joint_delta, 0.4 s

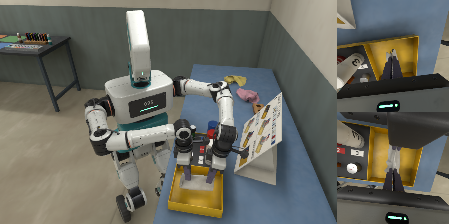R joints 98 11 -85 77 -86 92 -163, 507 10 100, 8 9 -99, 77 -64 0, 4. L joints 109 11 -110 54 -57 89 89, 564 79 101, -10 -12 -99, 77 -64 0, 4. Torso joints 280. Base. Camera 1039 -371 888, -72 39 -57, 48 88 -1

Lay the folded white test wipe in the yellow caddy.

R483504490510487483503496 L484505495514492478504496 B500500500
